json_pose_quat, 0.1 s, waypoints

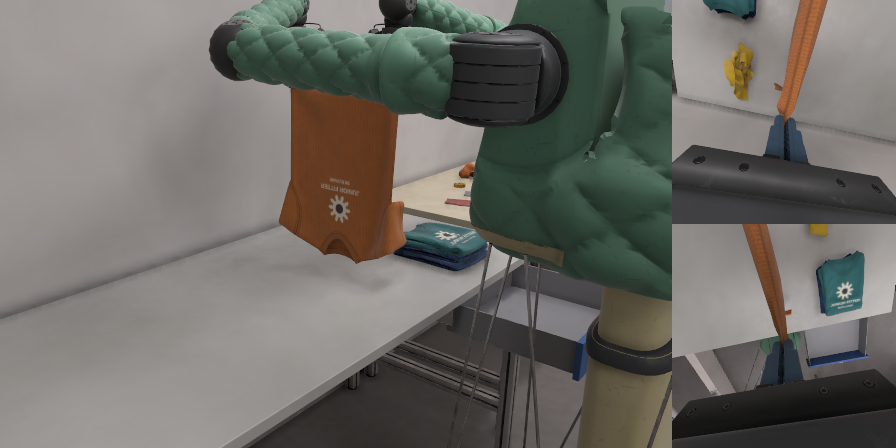R 543 -178 1303, 0 0 -100, 0 -100 0, 4. L 879 -178 1304, 0 0 -100, 0 100 0, 4. Base. Camera -353 1113 1473, 61 -73 -31, -77 -64 0
{"right": {"position": [0.543, -0.178, 1.303], "rotation": [0.002, -1.000, -0.002, -0.001], "gripper": 0.004}, "left": {"position": [0.879, -0.178, 1.304], "rotation": [0.000, -0.001, -1.000, -0.001], "gripper": 0.004}, "base": [0.000, 0.000, 0.000]}

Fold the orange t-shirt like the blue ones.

{"right": {"position": [0.543, -0.198, 1.304], "rotation": [0.000, -1.000, -0.002, 0.003], "gripper": 0.003}, "left": {"position": [0.880, -0.197, 1.304], "rotation": [-0.001, 0.001, -1.000, -0.005]}}
